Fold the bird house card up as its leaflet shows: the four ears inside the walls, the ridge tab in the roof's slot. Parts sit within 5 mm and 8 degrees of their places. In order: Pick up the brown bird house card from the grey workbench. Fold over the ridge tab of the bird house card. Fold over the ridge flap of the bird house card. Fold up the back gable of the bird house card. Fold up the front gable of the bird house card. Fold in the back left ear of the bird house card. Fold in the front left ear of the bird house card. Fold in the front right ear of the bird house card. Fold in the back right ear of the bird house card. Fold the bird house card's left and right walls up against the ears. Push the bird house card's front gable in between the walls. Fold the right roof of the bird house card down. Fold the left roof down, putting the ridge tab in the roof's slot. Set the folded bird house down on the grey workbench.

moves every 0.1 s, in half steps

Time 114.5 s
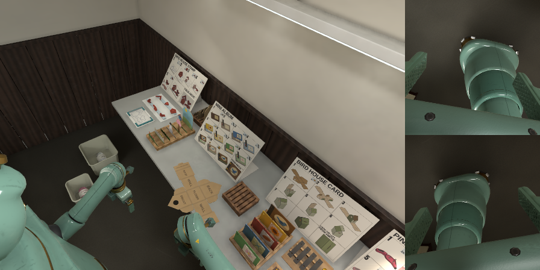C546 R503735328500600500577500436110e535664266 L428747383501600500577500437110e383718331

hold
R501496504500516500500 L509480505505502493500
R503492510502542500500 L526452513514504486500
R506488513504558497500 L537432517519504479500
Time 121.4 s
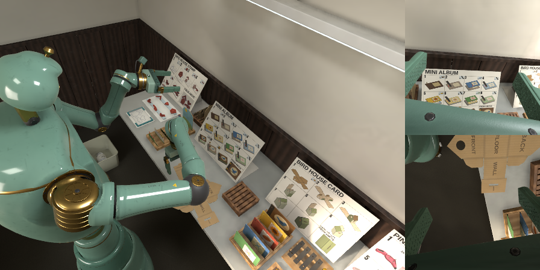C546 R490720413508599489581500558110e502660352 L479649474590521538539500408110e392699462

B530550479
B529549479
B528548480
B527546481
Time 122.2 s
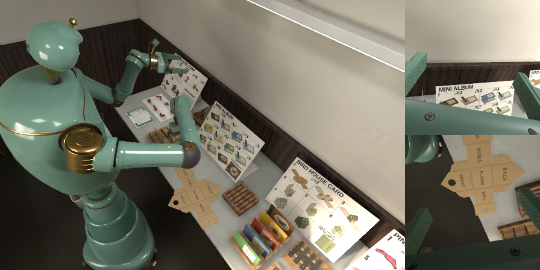C546 R490720449507599487588500548110e496660384 L487649511594521527528500404110e399699506

B520533486
B518530487
B516527489
B513523491
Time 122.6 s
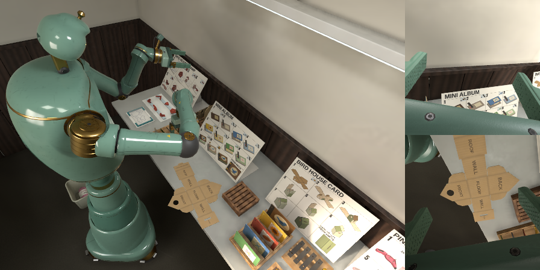C546 R492720460506599487589500545110e495660395 L491649522595521524524500403110e402699521

B511519492
B509516493
B507512495
B504507497
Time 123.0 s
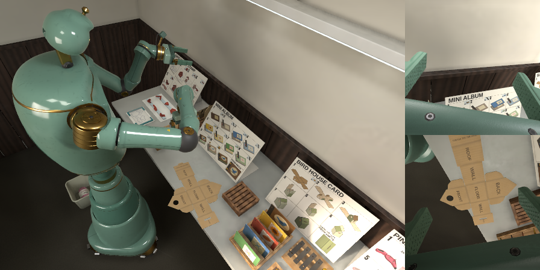C546 R492720466506599487590500543110e494660401 L493649528595521522522500403110e404699528

B502503499
hold
hold
hold
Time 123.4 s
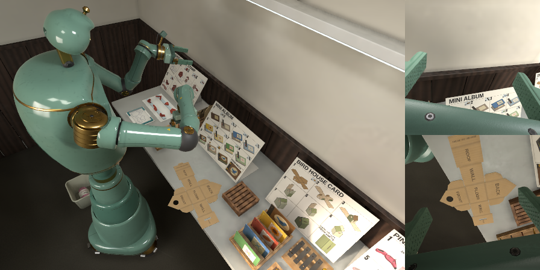C546 R492720466506599487590500543110e494660402 L493649529595521522522500402110e405699529

hold
R500502500 L500502500
R500510498e502508500 L500510498e503514492
R498524498e504520501 L500524498e506532485
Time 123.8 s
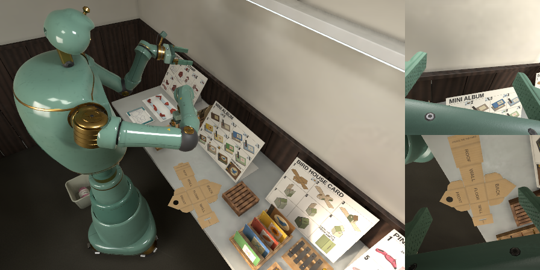C546 R492721466506599487590500543110e494660402 L493650529595521522522500402110e405700529

R498538500e504534501 L500538500e508546483
R502548500e504544501 L500550500e504554483
R500554500e504548501 L500556500e500558484
R500552500e504548501 L500552500e502554486
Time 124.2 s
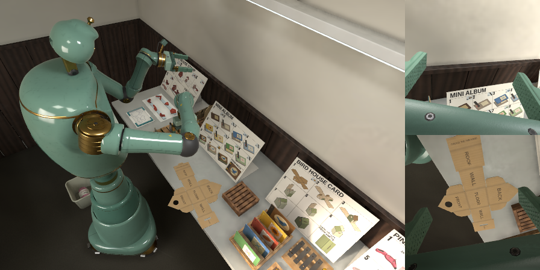C546 R492729466506599487590500543110e495669402 L493658529595521522522500402110e405711525

R500544500e506544501 L500544500500500500500e507548489
R500540500e506540501 L498540500e509546491
R498542500e506542501 L498542500e507546491
R498542498e506542501 L500540500e509546491
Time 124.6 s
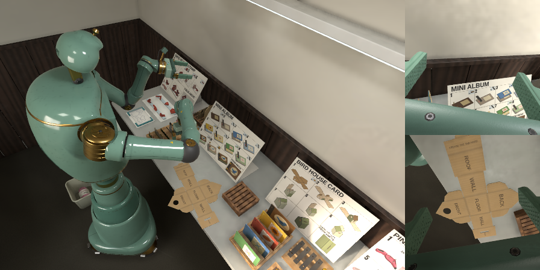C546 R492741466506599487590500543110e496678402 L493670529595521521522500402110e406722523

R500542498e506542501 L500542498e509546489
R500542498e508542501 L500542498e508548487
R500540500e508542501 L498540500e510548487
R498532500e510538501 L498532500e518542484
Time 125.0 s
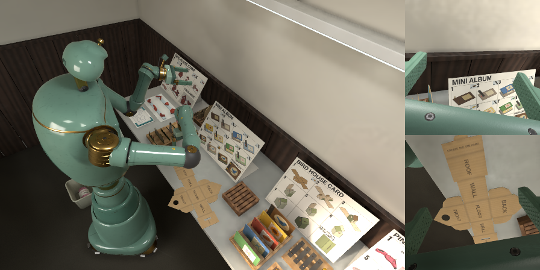C546 R492750466506599487590500543110e498688402 L493679529595521522522500402110e408732520

R498520500e508526501 L498518498e522532483
Le514514486
hold
hold
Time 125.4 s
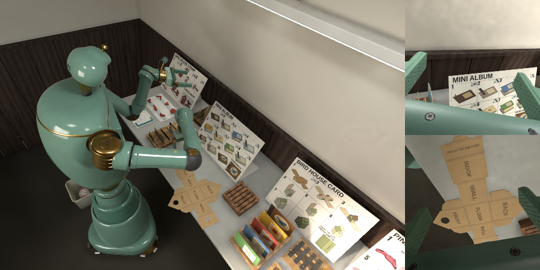C546 R492752466506599487590500543110e499691402 L493680529595520522522500402110e411736518

hold
R500500500
R496512503502500502500
R487550510511500505500
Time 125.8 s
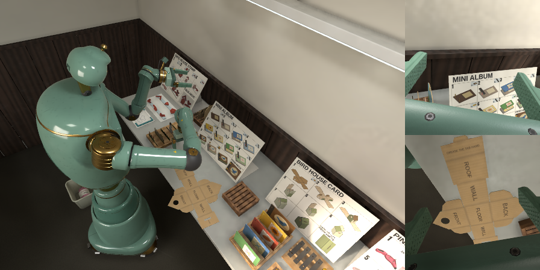C546 R492753466505599488590500543110e499691402 L493681529595521522522500402110e411736518

R478588515517502508500
R478606515517502508500
R483606512515502506500
R489608508
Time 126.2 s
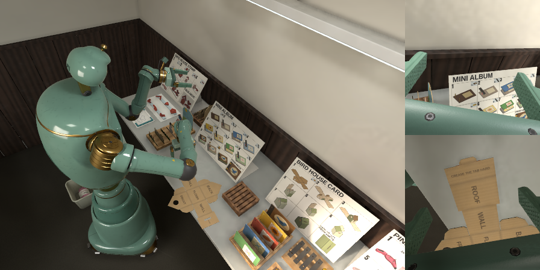C546 R488771469501600497591501542110e494707399 L493681529595521522522500402110e411736518

R496594503
R498554500
R500518500
hold
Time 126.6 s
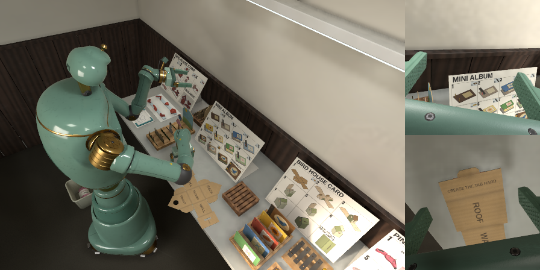C546 R488786470500600500591500542110e490714400 L493681529595521522522500402110e411736518

hold
R500526498
R499550496
R500556498
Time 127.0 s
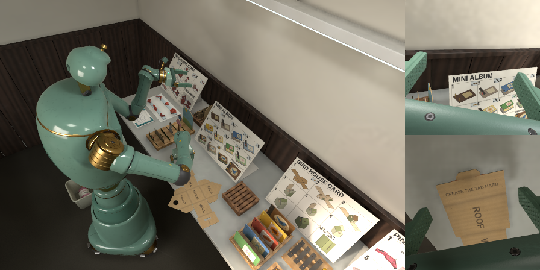C546 R488792469500600500591500542110e488716400 L493681529595521522522500402110e411736518

R500546500
R500532500
R500518500e499502504
R500510500e504494503
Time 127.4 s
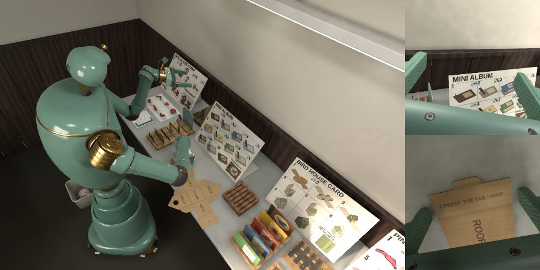C546 R488799469500600500591500542110e486719402 L493681529595521522522500402110e411736518

R500506500e506492503
Re502496502
hold
hold
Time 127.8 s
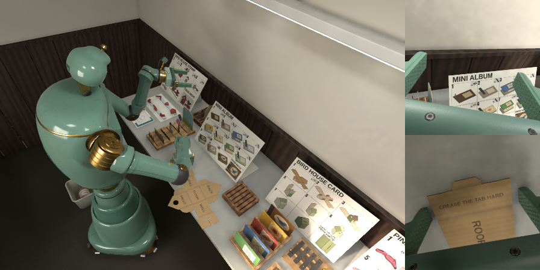C546 R488799469500600500591500542110e487718402 L493681529595521522522500402110e411736518

hold
R500502500502500500460
R500500500502500500460
R498502498500500500460
R498500498500500500490
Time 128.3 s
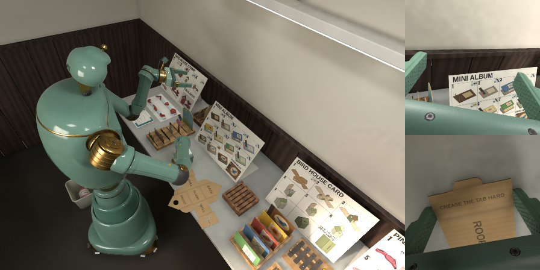C546 R488799469500600500591500542097e487718402 L493681529595521522522500402110e411736518

R498500498500500500490
R498500498500500500490
hold
R500500500
hold
R500500500
hold
R500498500
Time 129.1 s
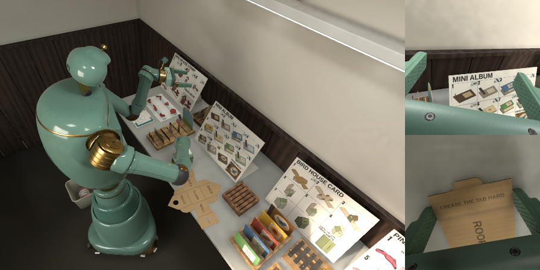C546 R488799469500600500591500542097e487718402 L493681529595521522522500402110e411736518

R500484500506500503500
R500466498513500506500
R500438498524500511500
R500414498530500514500
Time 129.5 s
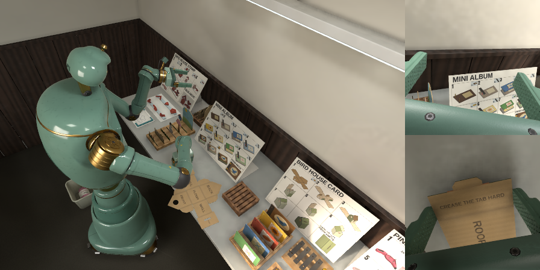C546 R488792469496599509591500542097e489716395 L493681529595521522522500402110e411736518

R500402498534500516500
R500400498537500517500
R499400496537500517500
R499400496535500518500
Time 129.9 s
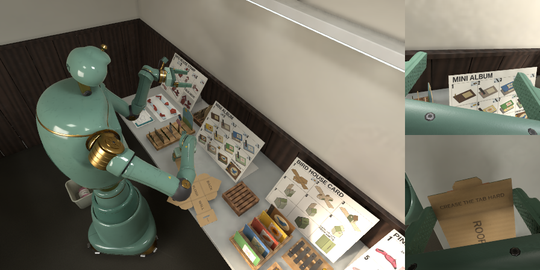C546 R488771468485593534591499541097e490712379 L493681529595521521522500402110e411736518

R501400496537498517500e496478436
R501400494537498517500e492478439
R501400494537500517500
R501400492537500517500
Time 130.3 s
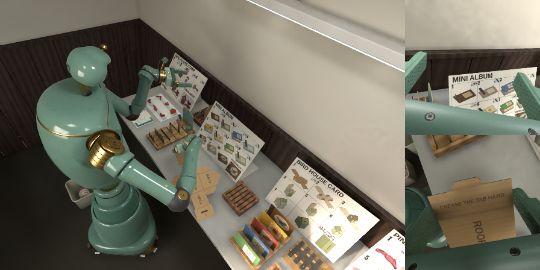C546 R488750467475579556591500541097e489707366 L493681529595521521522500402110e411736518

R503400492537498517500
R505400491537498517500
R505402489537500517500
R504402487537500517500
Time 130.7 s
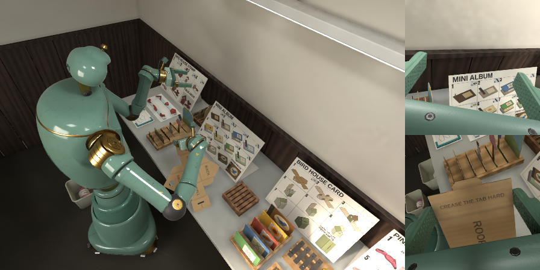C546 R489729465466558574591500541097e485705357 L493681529595521521522500402110e411736518

R504402485539500517500
R504404485539500519500
R508410483537500517500
R508418481537500517500
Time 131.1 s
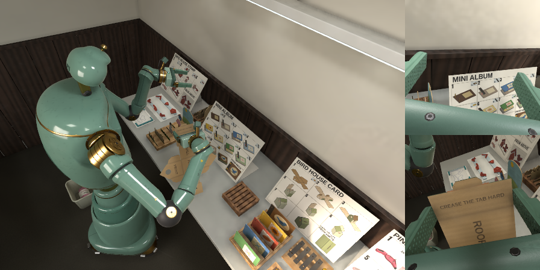C546 R491709462461533586591500541097e482705351 L493681529595521522522500402110e411736518

R509430479539500517500
R511440478537500517500
R510442481532500514500
R506444485524500511500
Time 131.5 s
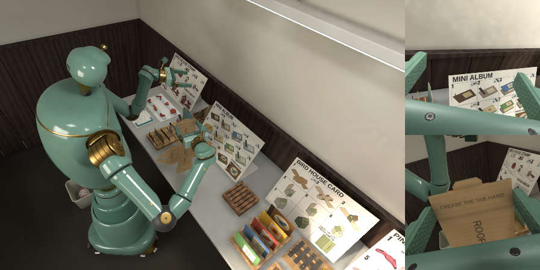C546 R493696458459506591591500541097e478709349 L493681529595521522522500402110e411736518

R503464492513500506500
hold
hold
hold
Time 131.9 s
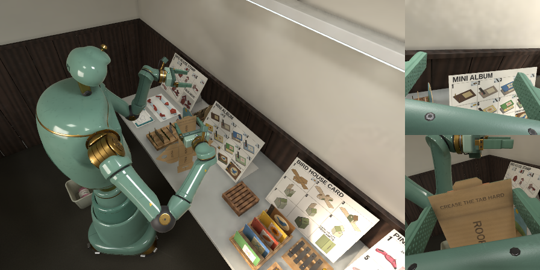C546 R493691457459500591591500541097e477710349 L493681529595521522522500402110e411736518

R500496500 L498496500
R498488498e500484498 L498488498e499490494
R498478498e499468494 L498476498e498478488
R498466498e499454496 L498466498e494466489
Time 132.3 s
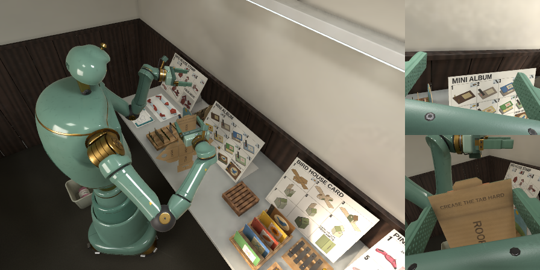C546 R493689456459500591591500541097e477706348 L493678529595521521522500402110e412733517

R498458500e500448498 L498458500e495458491
R498450500e502442498 L498450500e499452492
R498446500e502442498 L498444500e505450491
R500446500e502446498 L498446500e503450494
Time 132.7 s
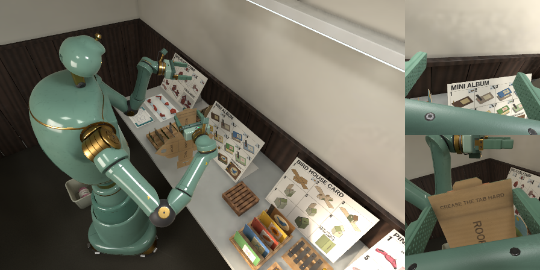C546 R493679456459500591591500541097e477695348 L493668529595521522522500402110e412723515

R500452500e500450500 L498452500e497454494
R500456500e498452500 L500458500e493456495
R498454500e498450498 L500454500e497454494
R498456500e498452498 L498456500e496456497
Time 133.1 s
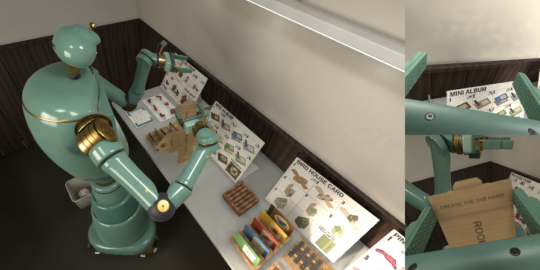C546 R493668457459500591591500541097e477684347 L493658529595521522522500402110e411713514

R500458500e500452500 L498456500e496456497
R500456500e500452500 L500456500e496456497
R500454500e500452500 L500456500e497456496
R498456500e500454500 L500456500e497458496
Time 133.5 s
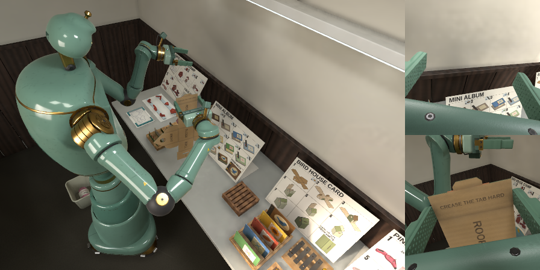C546 R493660457459500591591500541097e477674347 L493650529595521522522500402110e411703513

R498458500e500454500 L500458500e497458496
R500460500e500454498 L498458500e496458497
R500458500e500454500 L498460500e496458497
R498456500e500454500 L500456500e497458496
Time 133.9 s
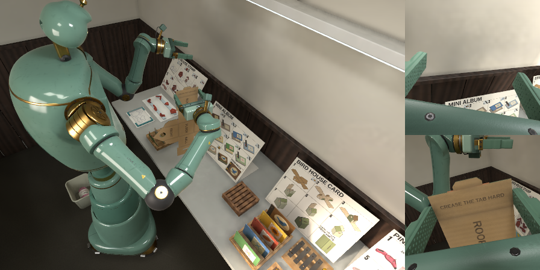C546 R493650457459500591591500541097e477664347 L493640529595521522522500402110e410694512

R498456500e500454500 L500458500e497458496
R500458500e500452498 L498458500e497458494
R500462500e500454498 L498464500e493462495
R500472500e498458498 L500470500e489466495
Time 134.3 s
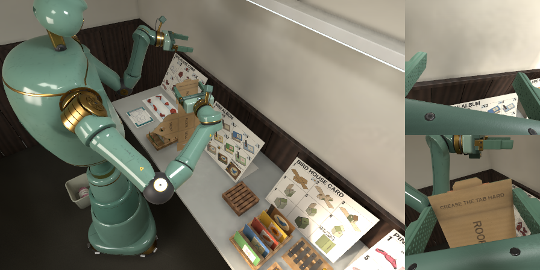C546 R493642457459500591591500541097e477654347 L493631529595521521522500402110e409685511

R500484500e500472498 L500482500e493480495
Re500488498
hold
hold
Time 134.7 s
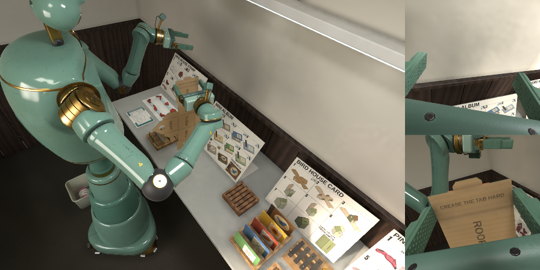C546 R493640457459500591591500541097e477650347 L493629529595521522522500402110e408683510

hold
hold
R503496540500504500500 L497498496500500500460
R509496582500510500500 L499498492500500500460
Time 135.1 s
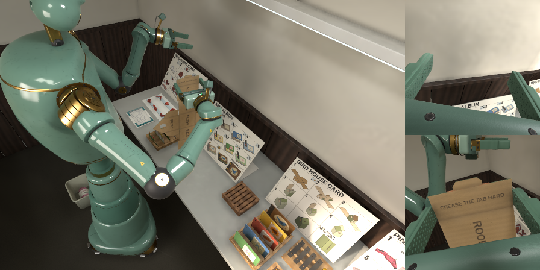C546 R494640462461500592592500539097e478651349 L493629528595521522522500402080e409683510

R511496601500512500500 L499498496500500500460
R511496601500512500500 L500498500500500500460
R511496599500512500500 L498498500500500500460
R511496597500514500500 L498498498500500500482
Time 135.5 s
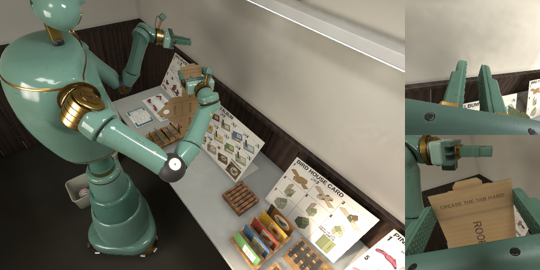C546 R497639483468500595595500532097e485654365 L493629528595521522522500402012e409683510

R511496597500514500500
R511496599500514500500
R511496601498514500500
R509498596498512500500
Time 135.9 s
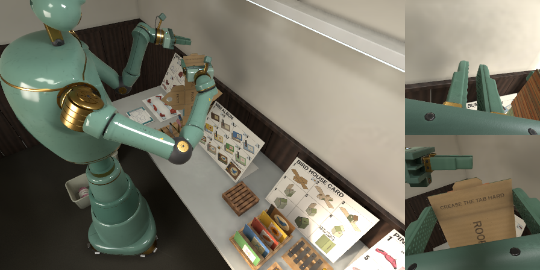C546 R499639502476500597597500524097e489653382 L493629528595521522522500403012e409683510

R500498577500508498500
R493498553
R493498527
hold
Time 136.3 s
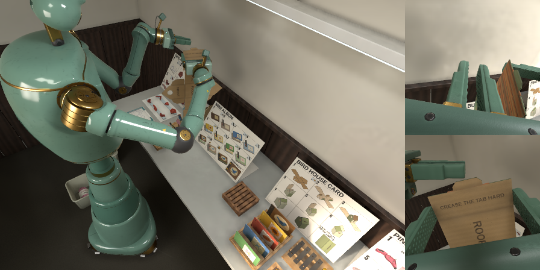C546 R498639514479500598598499521097e490652392 L493629528595521522522500402012e409683510

hold
hold
L519492479
L537484459
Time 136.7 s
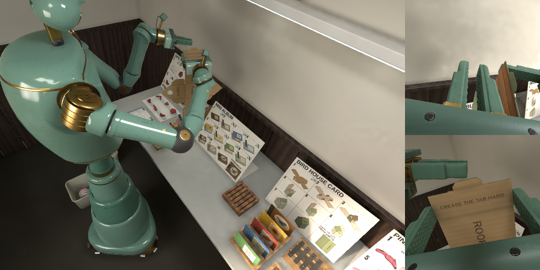C546 R498639514479500598598499521097e490651392 L496628525595521522522500402012e410682509

L534486451502502498500
L519494457
L506500467500500500500e503500490
L503500473e502498500
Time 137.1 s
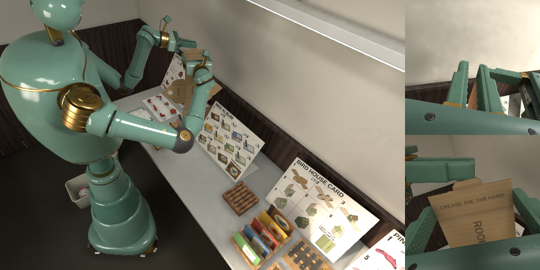C546 R499639514479500598598499521097e490651392 L500627517596520521522500402011e413680505

L503500477e501498506
L503502479e499500508
L502508486
L501512492
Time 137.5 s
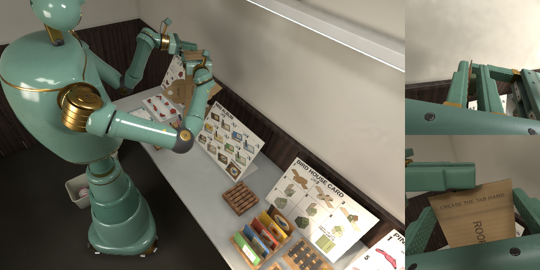C546 R499639514479500598598499521097e490652392 L500628513596520521522501402012e413680506

L500514498
L498514500
hold
R500498500
